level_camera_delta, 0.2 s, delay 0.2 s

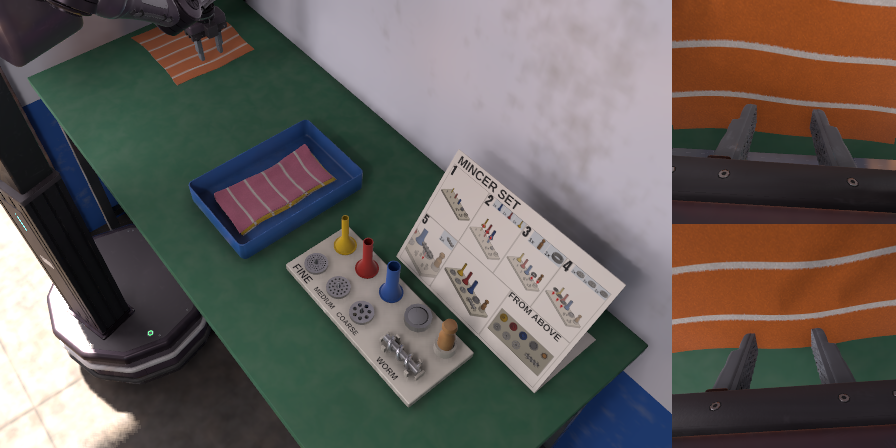R -377 1223 1539, 0 100 0, 80 0 60, 49. L -506 1222 1713, 0 100 0, -80 0 -60, 49. Base. Camera 1267, -1 80 60, 100 1 0

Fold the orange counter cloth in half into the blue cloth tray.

R497525504501501500500 L498526506500500500500 B500500500
